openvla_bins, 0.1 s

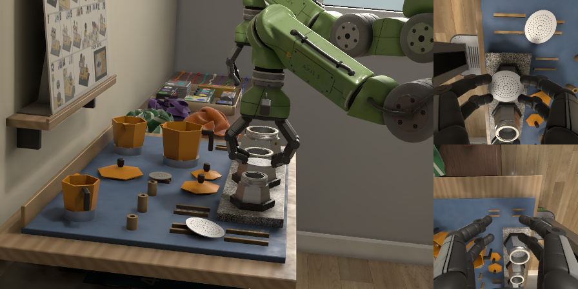R 82 -161 1779, -8 96 26, 99 10 -7, 45, tips 19 -30 147, 18 31 146, -18 30 147, -18 -30 146. L 81 37 1338, -8 97 22, -99 -10 8, 42, tips 19 29 131, 18 -29 131, -18 -29 131, -18 29 130. Base. Camera 1329, 8 -96 -26

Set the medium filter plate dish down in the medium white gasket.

128 128 128 128 128 128 91 128 128 128 128 128 128 128 128 128 128 128 128 129 122 150 129 128 128 79 128 128 128 128 128 128 128 128 128 128 128 128 128 128 128
